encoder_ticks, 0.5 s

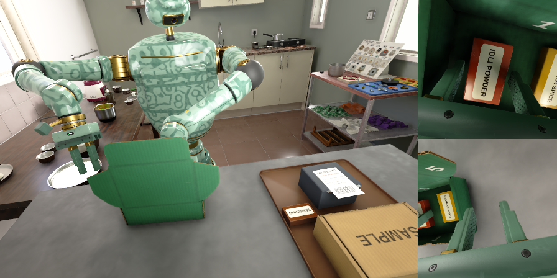R joints 114 53 -107 107 105 -73 78, 556 -230 162, 35 17 -92, 1 -98 -18, 34. L joints 102 9 -115 81 100 -72 98, 562 22 30, 26 -1 -97, -1 -100 1, 62. Torso joints 287. Base. Camera 1055 114 509, -87 1 -50, 5 100 -7
3344,2651,827,3267,3247,1221,2933,34,3207,2147,735,2973,3190,1229,3158,62,287,0,0,2048

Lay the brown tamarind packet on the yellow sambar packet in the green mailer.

3346,2650,827,3267,3248,1220,2934,34,3343,2261,778,3053,3439,1096,3081,62,286,0,0,2048
